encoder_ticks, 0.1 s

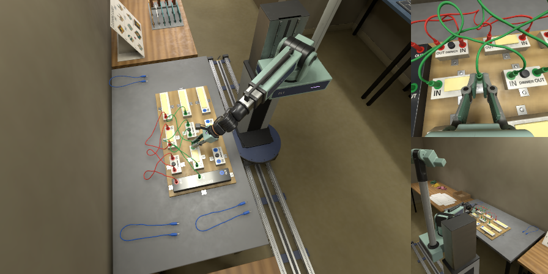R joints 57 79 29 29 -37 -47 56, 309 -587 80, -7 -70 -71, -100 10 0, 12. Torso joints 705. Base. Camera 881 -663 1096, -50 12 -86, 22 98 0
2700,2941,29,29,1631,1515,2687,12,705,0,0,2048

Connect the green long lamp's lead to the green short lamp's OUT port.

2700,2934,30,30,1627,1521,2692,0,705,0,0,2048
